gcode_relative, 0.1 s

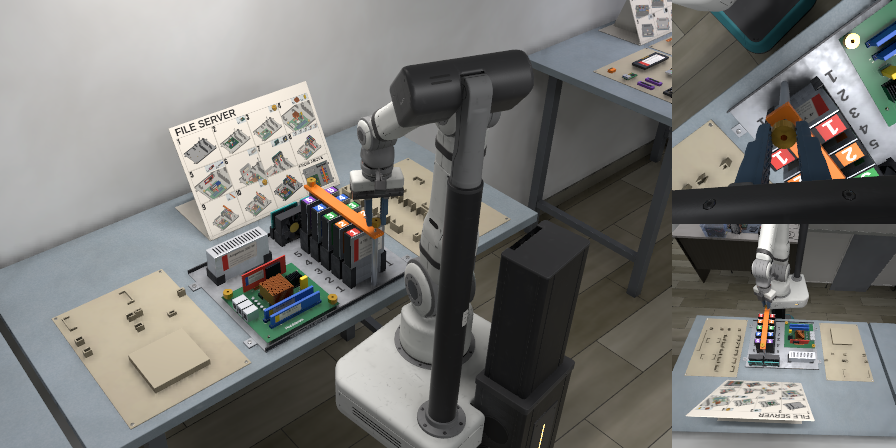R 318 -101 191, 0 0 -100, 62 79 0, 20. Base. Camera -610 945 1208, 57 -57 -59, -71 -70 -1

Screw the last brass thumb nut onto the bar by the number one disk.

G91 G1 X1.3 Y0.8 Z-3.6 A0.0 B0.0 C0.0 S0.0
